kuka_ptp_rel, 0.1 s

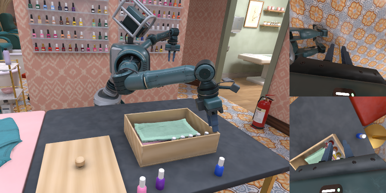R joints 81 92 -63 75 -89 90 -19, 388 -645 126, 31 0 -95, 3 -100 1, 32. L joints 125 65 -94 121 -63 106 -31, 335 264 195, 0 0 -100, 100 0 0, 23. Torso joints 253. Base. Camera 130 -1252 457, 1 93 -36, 100 1 6

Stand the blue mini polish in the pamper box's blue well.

R: PTP_REL {A1 -0.06, A2 -0.63, A3 0.31, A4 -1.78, A5 -1.47, A6 -0.22, A7 2.50}
